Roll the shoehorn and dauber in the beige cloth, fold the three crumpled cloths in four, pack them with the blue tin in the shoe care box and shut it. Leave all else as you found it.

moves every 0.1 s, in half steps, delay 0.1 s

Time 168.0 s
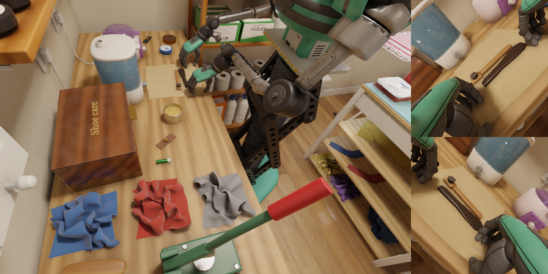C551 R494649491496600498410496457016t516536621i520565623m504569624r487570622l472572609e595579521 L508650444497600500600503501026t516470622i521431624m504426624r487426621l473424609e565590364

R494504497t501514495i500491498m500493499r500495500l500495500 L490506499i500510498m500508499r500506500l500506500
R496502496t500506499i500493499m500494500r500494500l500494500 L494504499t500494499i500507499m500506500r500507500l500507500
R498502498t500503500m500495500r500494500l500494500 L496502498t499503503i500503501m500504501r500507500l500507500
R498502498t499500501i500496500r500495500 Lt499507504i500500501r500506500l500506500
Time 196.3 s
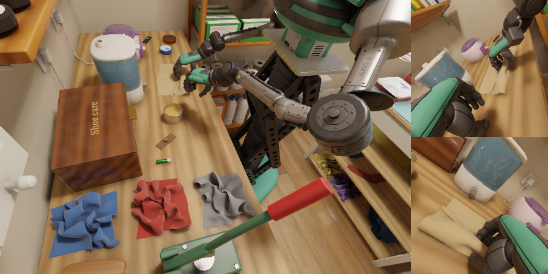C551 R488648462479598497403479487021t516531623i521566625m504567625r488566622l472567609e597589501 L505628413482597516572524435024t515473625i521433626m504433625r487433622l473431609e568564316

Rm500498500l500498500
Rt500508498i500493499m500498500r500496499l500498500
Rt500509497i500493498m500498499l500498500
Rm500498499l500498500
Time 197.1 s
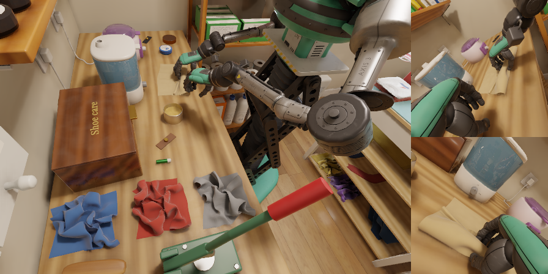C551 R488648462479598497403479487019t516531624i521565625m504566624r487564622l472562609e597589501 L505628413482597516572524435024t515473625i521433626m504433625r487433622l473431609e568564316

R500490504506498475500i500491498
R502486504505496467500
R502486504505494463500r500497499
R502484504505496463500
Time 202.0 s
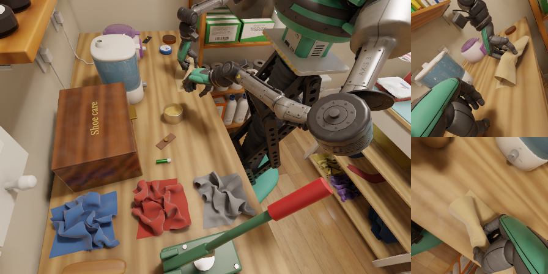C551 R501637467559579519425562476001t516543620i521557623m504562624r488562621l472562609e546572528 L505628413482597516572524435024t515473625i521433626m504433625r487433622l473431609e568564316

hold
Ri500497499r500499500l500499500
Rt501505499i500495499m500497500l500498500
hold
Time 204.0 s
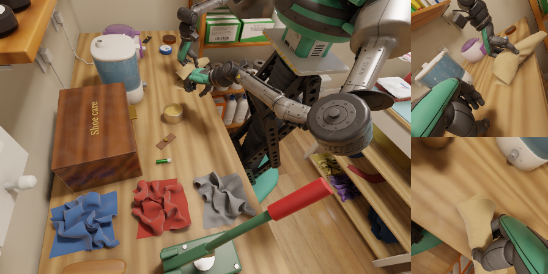C551 R501637467559578519425562476000t516540623i520555625m504552626r487549622l472551609e546572528 L505628413482597516572524435024t515473625i521433626m504433625r487433622l473431609e568564316

Re534540473
Re544552460
Rt500505498r500499500l500499500e544552454
R500500498e543552448
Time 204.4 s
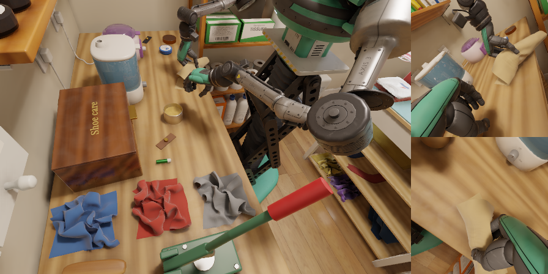C551 R501637467559579519425562476000t516539624i520555625m504551626r487549622l472550609e554581521 L505628413482597516572524435024t515473625i521433626m504433625r487433622l473431609e568564316

R500500498e543550442
Rt500506498m500496498e540544438
Rt500508498i500497499e528528455
Rt500510497i500496498m501495498
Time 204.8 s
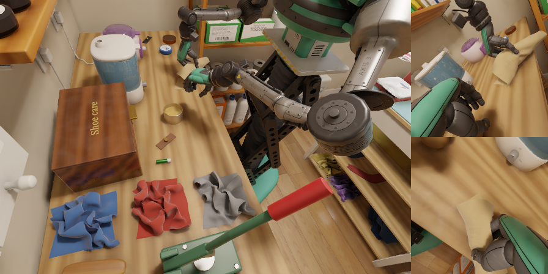C551 R501637467559579519425562476000t516539624i520555625m504551626r487548622l472550609e561590510 L505628413482597516572524435024t515473625i521433626m504433625r487433622l473431609e568564316

Rt500508498i500497499
Rt500505498i500498499m501496498
hold
hold
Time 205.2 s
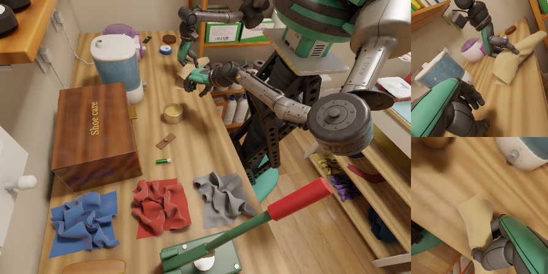C551 R501637467559579519425562476000t516540624i521555625m504551626r487548622l472550609e561590509 L505628413482597516572524435024t515473625i521433626m504433625r487433622l473431609e568564316

hold
R500500498496492504500
R500502498495486507500
R500502500495484509500
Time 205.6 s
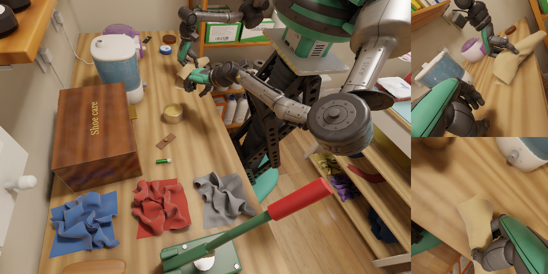C551 R500637467557580520425560473000t516540623i521555625m504551626r487548622l472550609e562589510 L505628413482597516572524435024t515473625i521433626m504433625r487433622l473431609e568564316

R498502498495484509500
R498502498495482509500
R498502498495482509500
R498502498495482509500
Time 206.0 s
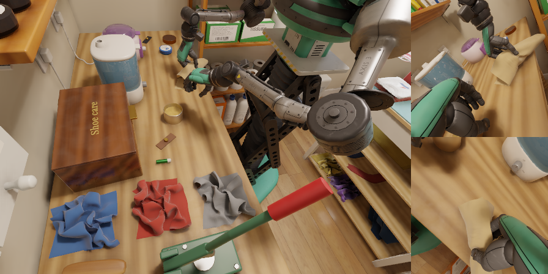C551 R500638467549584524425555462000t516540623i521555625m504551626r487548622l472550609e563588513 L505628413482597516572524435024t515473625i521433626m504433625r487433622l473431609e568564316

R498502498493482509500
R498502498493482509500
R498502500495484509500
R498502500495484509500
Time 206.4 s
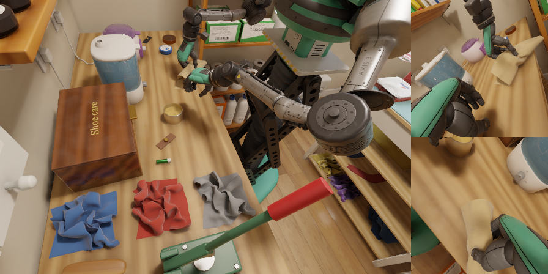C551 R499638467541588525428548451000t516540623i521555625m504551626r487548622l472550609e565587516 L505628413482597516572524435024t515473625i521433626m504433625r487433622l473431609e568564316

R498504500495484509500
R498504498495482509500
R498502498495482509500
R498502498493482509500
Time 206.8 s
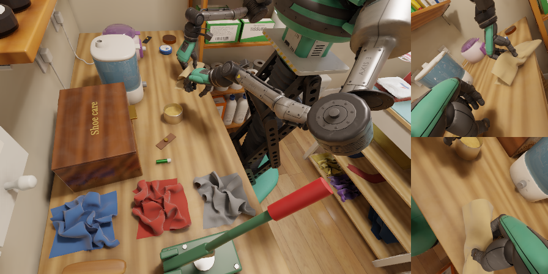C551 R498639467533591527431542441000t516540623i521555625m504551626r487548622l472550609e566586518 L505628413482597516572524435024t515473625i521433626m504433625r487433622l473431609e568564316

R498502500495484509500
R500502500496490504500
hold
hold
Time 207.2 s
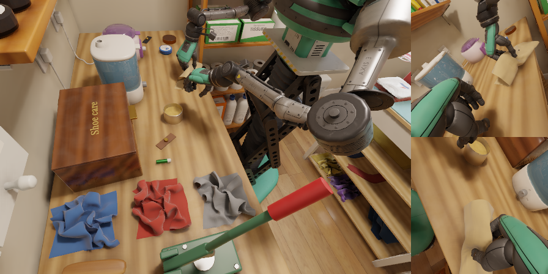C551 R498640467526593527435537433000t516539624i521555625m504551626r487548622l472550609e567585520 L505628413482597516572524435024t515473625i521433626m504433625r487433622l473431609e568564316

hold
R492502497496500504500
R485504493493500509500
R481504490491500509500
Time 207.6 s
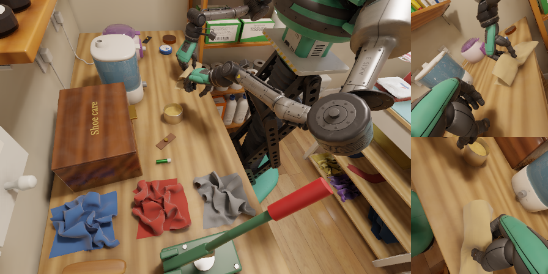C551 R496640466524594525435534433000t516539624i521555625m504550625r487548622l472550609e568585520 L505628413482597516572524435024t515473625i521433626m504433625r487433622l473431609e568564316

R481504490489500509500
R481504490489500509500
R481506490489500511500
R481508490489504511500
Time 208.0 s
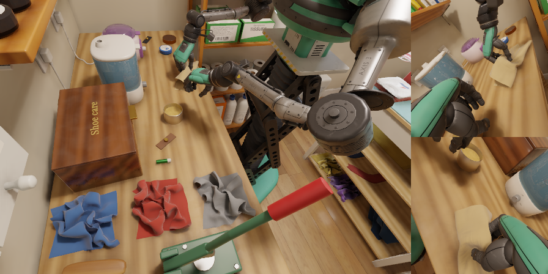C551 R492641464518597518433525431000t516539624i521555625m504550625r487548622l472550609e568585519 L505628413482597516572524435024t515473625i521433626m504433625r487433622l473431609e568564316

R479510490489506513500
R479510490487508513500
R477510490487508513500
R479510490487508513500
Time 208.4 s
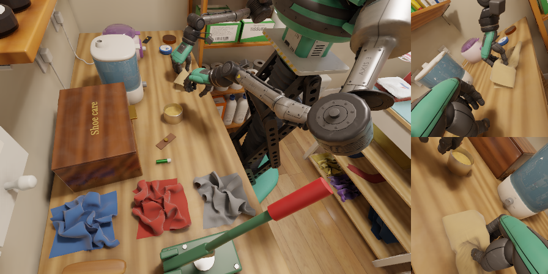C551 R487643461510599509427513432000t517540623i521556625m504550625r487548622l472550609e571586517 L505628413482597516572524435024t515473625i521433626m504433625r487433622l473431609e568564316

R479510490489508513500
R487506495493504509500
R494502499496502504500
R500500500
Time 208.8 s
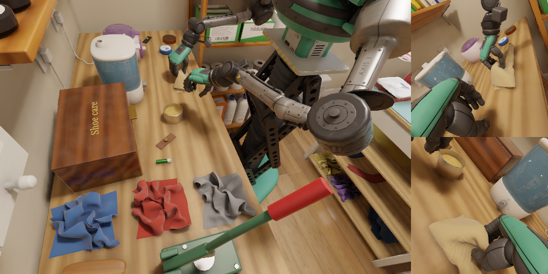C551 R484645460504600504425505435000t517540623i521556625m504549625r487548622l472550609e572587516 L505628413482597516572524435024t515473625i521433626m504433625r487433622l473431609e568564316

hold
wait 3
R500498498
hold
hold
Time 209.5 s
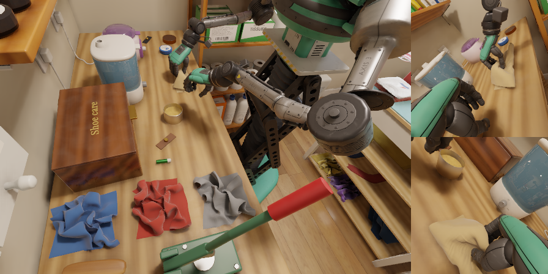C551 R484645460504600503424505435000t517540623i521556625m504549625r487548622l472550609e572587516 L505628413482597516572524435024t515473625i521433626m504433625r487433622l473431609e568564316

hold
R500502500t499503499i500499500m500501500r500502500l500502500
R500504500t498492501i500508501m499511502r500509500l498510501
Rt498481501i500518500m499523501r499525501l499522501
Rt499478501i500520500m500526501r499528501l500524500
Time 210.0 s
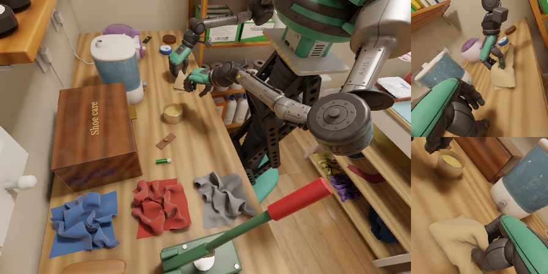C551 R484645460504600503424505435006t516537624i521560625m504555626r487553622l471555610e572587515 L505628413482597516572524435024t515473625i521433626m504433625r487433622l473431609e568564316

Rm500517499r501519500
Rt500492500r501508499l501509499
Rl501505499
R500498500t500499500i500499500m500499500r500499499l501502499
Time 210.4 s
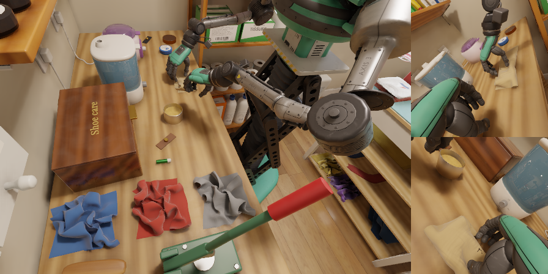C551 R484645460504600503424505435044t515518624i521577625m504576625r487577622l472577610e572587515 L505628413482597516572524435024t515473625i521433626m504433625r487433622l473431609e568564316

R500484502t500498500i500501500m500502500r500502500l501503500e502502498
R498470502t500498500
R498462502l500502500
R496460502i500501500
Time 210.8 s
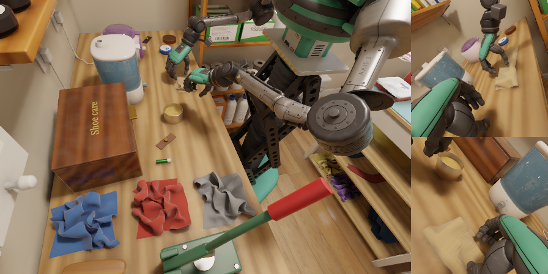C551 R484641460504600503425505435047t515516624i521577625m504578625r487579622l473581609e573587516 L505628413482597516572524435024t515473625i521433626m504433625r487433622l473431609e568564316

R496460504
R495462507t500502500i500499500m500498500r500498500l500498500
R490468523498506502500t500505500i500498500m500499500
R482476542496512502500t500502500m500498500
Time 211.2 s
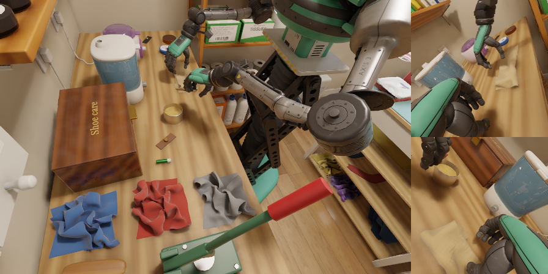C551 R483634461503600503424505435046t515516624i521578625m504578625r487578622l473580609e572586518 L505628413482597516572524435024t515473625i521433626m504433625r487433622l473431609e568564316

R477482552496516504500t500505500i500498500
R475482557496516504500t500499500i501500500
R475482555496518504500
R475480555496518504500i500501500
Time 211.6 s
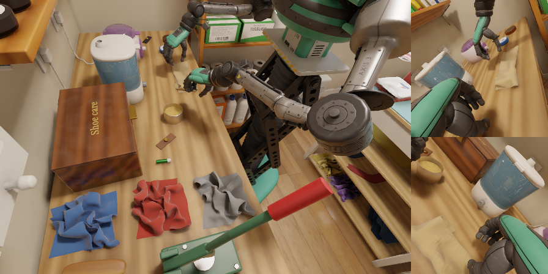C551 R479629471501600500418501443042t515519624i521576625m504576625r487577622l473579609e574584521 L505628413482597516572524435024t515473625i521433626m504433625r487433622l473431609e568564316

R475482555497516506500
R477482552499514506500
R485490534498510504500
R495496513
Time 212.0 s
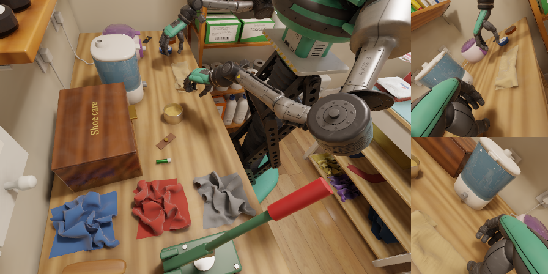C551 R474626482497600498412496452044t515518624i521577625m504576625r487577622l473579609e575583523 L505628413482597516572524435024t515473625i521433626m504433625r487433622l473431609e568564316

hold
hold
hold
R511510485502502498500t500494500i500505500m500506500r500505500l500505500
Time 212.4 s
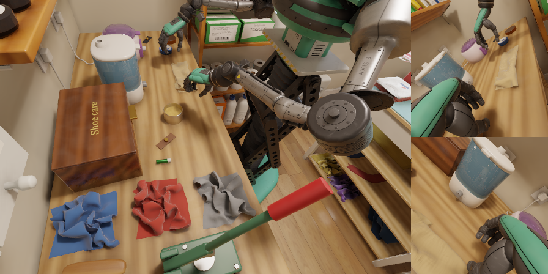C551 R473626482496600498412496453044t515518624i521577625m504576625r487577622l473579609e575583522 L505628413482597516572524435024t515473625i521433626m504433625r487433622l473431609e568564316

R519518468502506498500t500488500i500511500m500511500r500511500l500511500
R526524457502508498500t500484500i500515500m500516500r500516500l500511499
R528522457500508500500t500482500i500516500m500517500r500517500l500511497e525520465
R528524459500508498500t500484500i500513501m500516500r500515499l500510496
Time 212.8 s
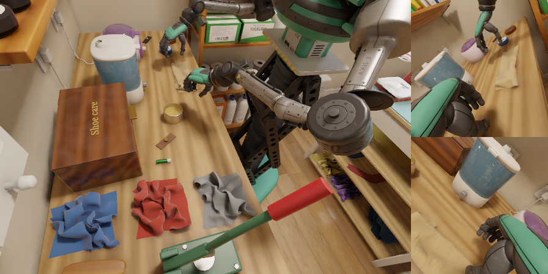C551 R477629476498600499410498457070t515505625i521590625m504590625r487590622l473590609e578586518 L505628413482597516572524435024t515473625i521433626m504433625r487433622l473431609e568564316

R528524459500508498500m500510500l500509496
R526524459502508498500i500505500l499507497
R526524459502508498500r500502500l499505497
R526524459502508498500
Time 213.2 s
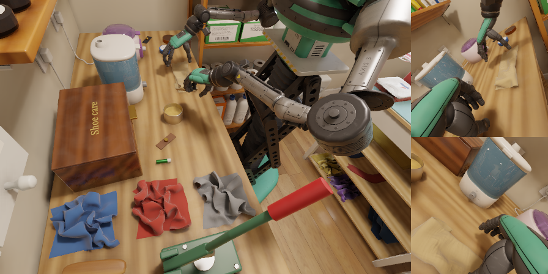C551 R483634468499600499407499462095t515492624i521601626m504602626r487602621l473598606e583589511 L505628413482597516572524435024t515473625i521433626m504433625r487433622l473431609e568564316

R526524459500506498500
R518526474500504500500
R507530491
R502532500
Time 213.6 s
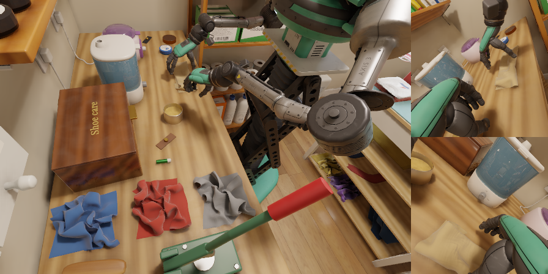C551 R487640462500600500406500466096t515491624i521602625m504602626r487603621l473598605e586591506 L505628413482597516572524435024t515473625i521433626m504433625r487433622l473431609e568564316

R500530502
R500526500
R502520500
R502516500
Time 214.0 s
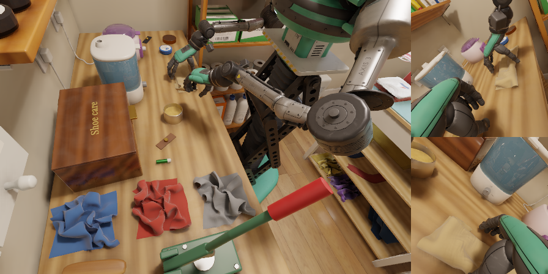C551 R487645462500600500406500466096t515491624i521602625m504602626r487603621l473598605e586591505 L505628413482597516572524435024t515473625i521433626m504433625r487433622l473431609e568564316

R502514500t500504500i500497500m500498499r500497500l500501500
R502508502t500504501i500498501m501500500r500496500
R504502502t500509502i500496501m500498500r500494500l500498501
R506500503t500505500i500496500m500495500
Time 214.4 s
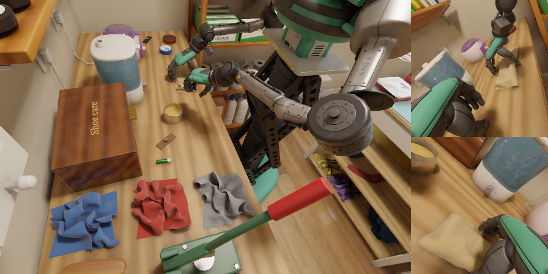C551 R487648462500600500406500466091t515495624i521601626m504602625r487600621l473599605e587591505 L505628413482597516572524435024t515473625i521433626m504433625r487433622l473431609e568564316

R508500503i500494500m500492500r500494500
R506500503i500497498m500495500r500494500l500496502
R506498501t500503499m500493500r500494500
R506498501t500505500i500499497r500494500l500496502
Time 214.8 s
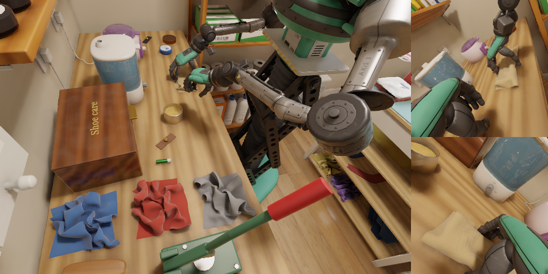C551 R489648463500600500406500466078t515500624i521591627m504595625r487593621l473595607e588590506 L505628413482597516572524435024t515473625i521433626m504433625r487433622l473431609e568564316

R508500503t500506500i500495499m500493500r500494500l500496502
R506500503t500506500i500495500m500495500r500494500l500495501
R506500503t500505500i500494500m500495500r500495500l500495501
R506498501t500505500i500495500m500495500r500495500l500495500
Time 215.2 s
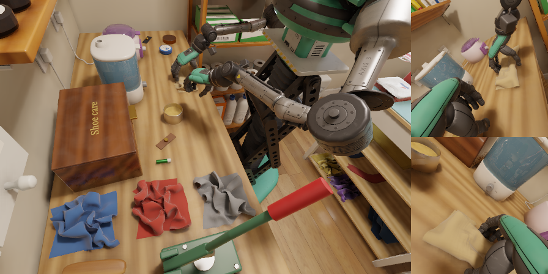C551 R490648463500600500406500466065t515507624i521587625m504587625r487585621l473589609e589590506 L505628413482597516572524435024t515473625i521433626m504433625r487433622l473431609e568564316

R506500501t500505500i500495500m500495500r500495500l500495500
R504500502t500505500i500495500m500495500r500495500l500495500
R504500502t500504500i500495500m500495500r500496500l500496500
Rt500504500i500496500m500495500
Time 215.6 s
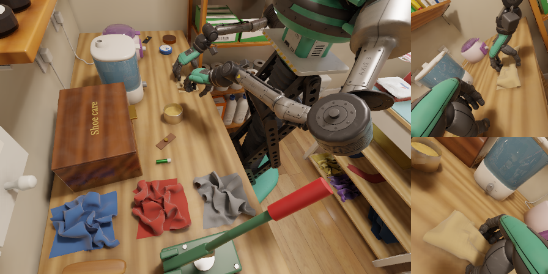C551 R491648463500600500406500466054t515513624i521581625m504581625r487579621l473582609e590589507 L505628413482597516572524435024t515473625i521433626m504433625r487433622l473431609e568564316

Rt500503500i500498500m500499500r500496500l500496500
Rt500508500i500496500m500498500r500496500l500495500
Rt501512498i500494499m500497499r500496500l500495500
Ri500494499m500496499r500497500
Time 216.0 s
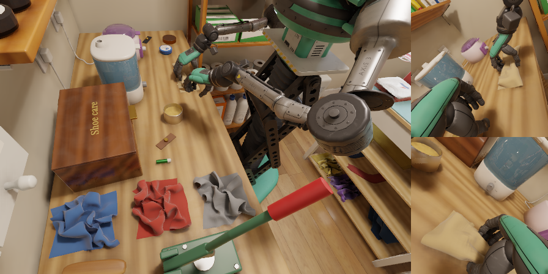C551 R491648463500600500406500466044t515518624i521577625m504578625r487575621l473577609e590589507 L505628413482597516572524435024t515473625i521433626m504433625r487433622l473431609e568564316

Rt500506499i500495499m500496499r500496500l500496500
Rt500503500i500496500m500498500r500496500
Rt500501500i500497500
Rt500501500i500498500r500497500l500498500
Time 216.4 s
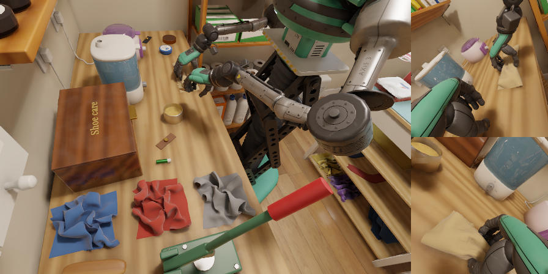C551 R491648463500600500406500466039t515521624i521575625m504575625r487572621l473573609e590589507 L505628413482597516572524435024t515473625i521433626m504433625r487433622l473431609e568564316

hold
Rt500501500
Ri500499500
Rt500500501
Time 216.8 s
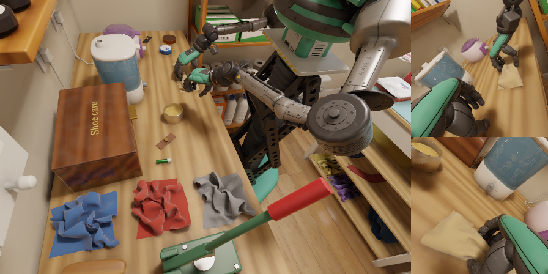C551 R491648463500600500406500466039t515520624i521574625m504575625r487571622l473571609e590589507 L505628413482597516572524435024t515473625i521433626m504433625r487433622l473431609e568564316

hold
hold
Ri500499500r500498500l500499500
Rt500504499i500497500m500498500
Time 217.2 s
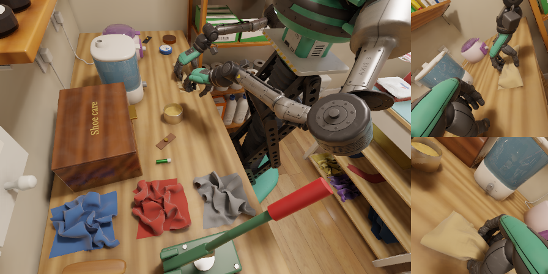C551 R491648463500600500406500466040t515519625i521574625m504574625r487570622l473571609e590589507 L505628413482597516572524435024t515473625i521433626m504433625r487433622l473431609e568564316

R502500502t500509498i500495499m500497500
R504500502t500512498i500494499m500496500r500498500l500499500
R506502501
R506502501
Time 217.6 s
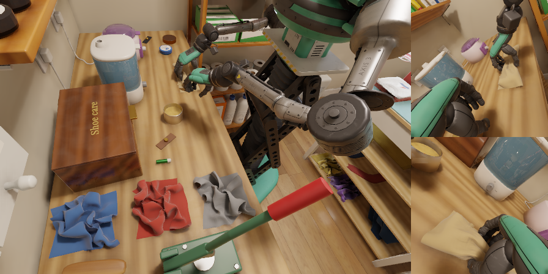C551 R492647464500600500406499466037t515521624i521573625m504574625r487569622l473570609e591589507 L505628413482597516572524435024t515473625i521433626m504433625r487433622l473431609e568564316

Rt500509498r500498500l500499500
hold
R502502502t500504499i500498500m500499500r500502500l500503500
Rt500497500i500503500m500503500r500508500l500509500
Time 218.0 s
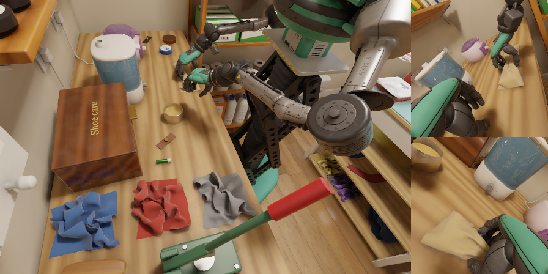C551 R492647464499600500406499466037t515522624i521573625m504574625r487568622l473569609e591589507 L505628413482597516572524435024t515473625i521433626m504433625r487433622l473431609e568564316

R504500502t500494500i500505500m500504500r500510500l500511500
R502494500t500493500i500505500m500504500r500508500
R498478498
R494466499t500498500i500501500
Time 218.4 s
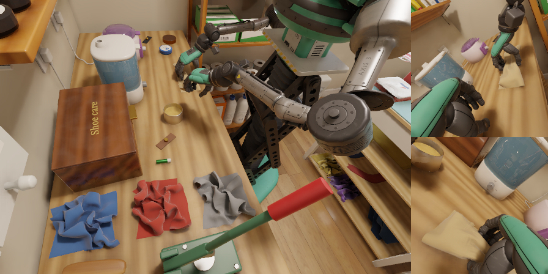C551 R493647464500600500406500466047t515516624i521578625m504578625r487578622l473580609e592589507 L505628413482597516572524435024t515473625i521433626m504433625r487433622l473431609e568564316

R492460499
R492464497t500505500i500496500m500496500r500495500l500496500
R490478497t500506500i500495500m500495500l500495500
R488492497502500498500m500495500r500494500l500495500
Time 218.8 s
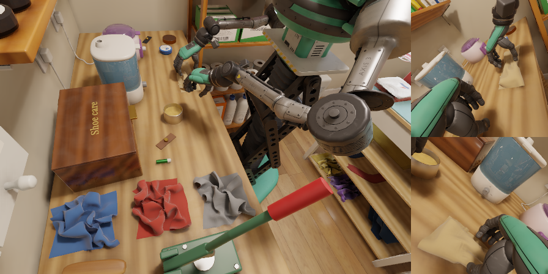C551 R491640463500600500406500466045t515517624i521577625m504577625r487576622l473578609e590589508 L505628413482597516572524435024t515473625i521433626m504433625r487433622l473431609e568564316

R486498497t500504500i500495500m500495500r500494500l500495500
R485500495502500496500t500503500i500495500m500495500r500494500l500495500
R487500495t500503500i500495500m500495500r500494500l500495500
R487500495t500504500i500495500m500495500r500494500l500495500
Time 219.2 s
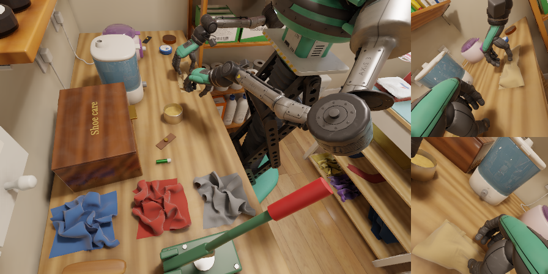C551 R489639463502600501406502466034t515522624i521570625m504570625r487569622l473572609e586590507 L505628413482597516572524435024t515473625i521433626m504433625r487433622l473431609e568564316

R487500495500500498500t500504500i500495500m500495500r500494500l500495500
R488500497t500504500i500495500m500495500r500494500l500495500
R488500497502500498500t500504500i500495500m500495500r500494500l500495500
R488500497502500498500t500504500i500495500m500495500r500494500l500495500
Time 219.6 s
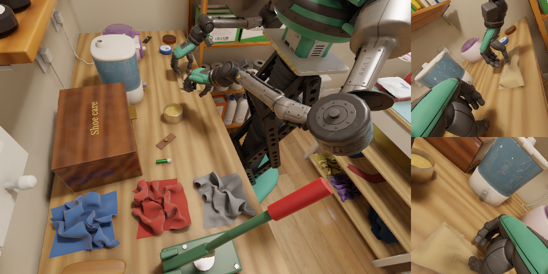C551 R486639462503600501406503466023t515526624i521564625m504564626r487562622l472566609e583591506 L505628413482597516572524435024t515473625i521433626m504433625r487433622l473431609e568564316

R487500495t500504500i500495500m500495500l500495500
R487500495500500498500t500504500i500495500m500494500l500495500
Rt500505500i500495500
Rt500505500i500497500
